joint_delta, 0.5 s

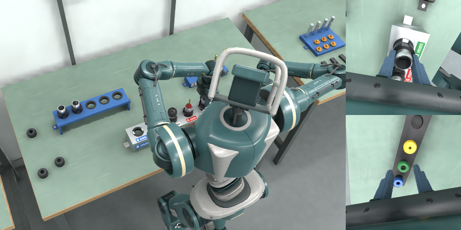R joints 66 86 -89 122 -104 71 -83, 322 -382 867, 0 -1 -100, 86 50 0, 39. L joints 99 -8 -109 89 -80 70 5, 350 -116 925, 0 1 -100, -100 -1 0, 32. Torso joints 418. Base. Camera -480 543 2307, 49 -29 -82, -44 -90 6

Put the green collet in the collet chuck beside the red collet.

R479491488482488464497500 L492499493495493495496491 B500500500
